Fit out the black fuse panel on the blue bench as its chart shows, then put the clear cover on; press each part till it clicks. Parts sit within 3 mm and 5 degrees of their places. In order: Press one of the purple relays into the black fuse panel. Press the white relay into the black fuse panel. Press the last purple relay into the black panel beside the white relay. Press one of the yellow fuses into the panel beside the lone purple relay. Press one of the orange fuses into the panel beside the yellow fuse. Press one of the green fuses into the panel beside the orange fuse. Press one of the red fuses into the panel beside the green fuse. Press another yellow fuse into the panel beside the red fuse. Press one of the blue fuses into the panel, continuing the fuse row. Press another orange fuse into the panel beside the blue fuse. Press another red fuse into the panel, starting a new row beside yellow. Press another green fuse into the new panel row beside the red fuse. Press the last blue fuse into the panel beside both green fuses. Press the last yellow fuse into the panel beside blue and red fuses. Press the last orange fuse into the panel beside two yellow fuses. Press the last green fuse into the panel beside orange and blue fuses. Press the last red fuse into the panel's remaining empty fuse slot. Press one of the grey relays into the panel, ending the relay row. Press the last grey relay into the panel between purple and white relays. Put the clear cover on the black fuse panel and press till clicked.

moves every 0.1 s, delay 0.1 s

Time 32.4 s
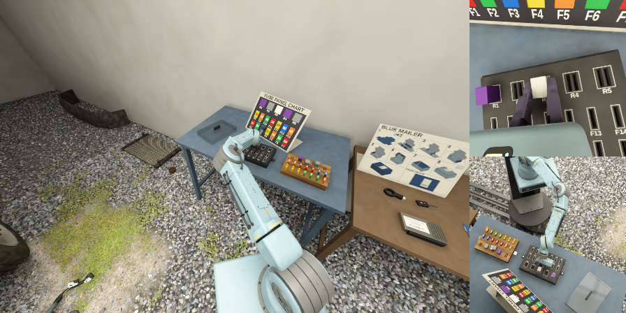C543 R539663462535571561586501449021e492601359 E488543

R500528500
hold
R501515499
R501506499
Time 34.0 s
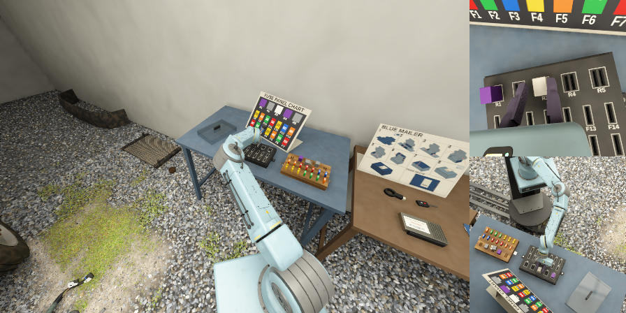C543 R540659461535572559586500449032e492600358 E488543

R522483487
R534491481
R543496476
R545499474
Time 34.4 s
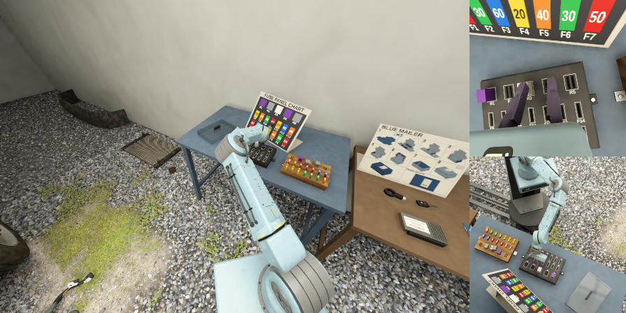C543 R551653454535572559586500449032e495589357 E488543

R544499474
R540500477
R536500479
R535500479e531481498
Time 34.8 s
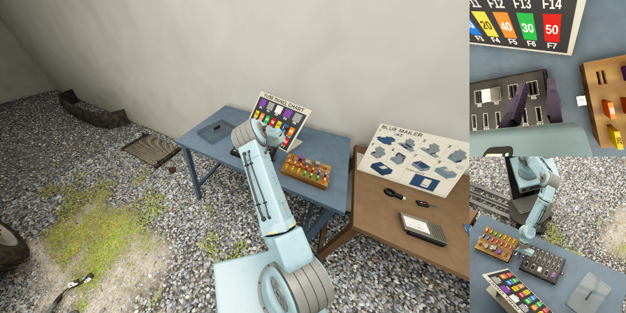C543 R569653443535573559586500449032e510574356 E488543

R536500479e520491500
R538501478
R541500476
R544500475
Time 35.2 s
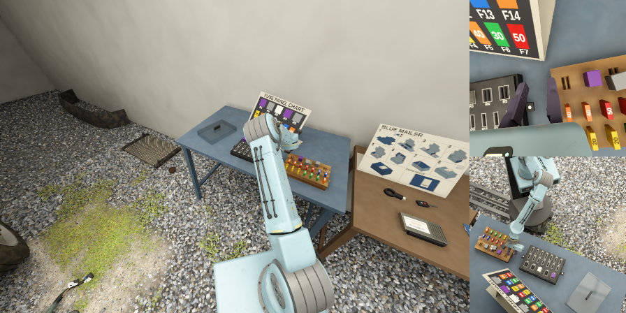C543 R586653434535573559586500449032e520569356 E488543

R539502477
R532505481
R521508488
R513509493
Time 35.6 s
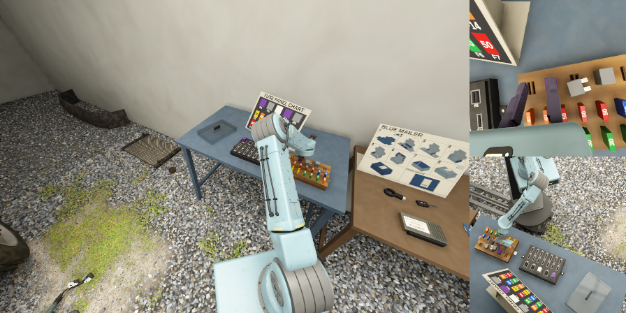C543 R601654425535573559586500449032e527570358 E489543

R505508497
R501505499
R500503500
hold
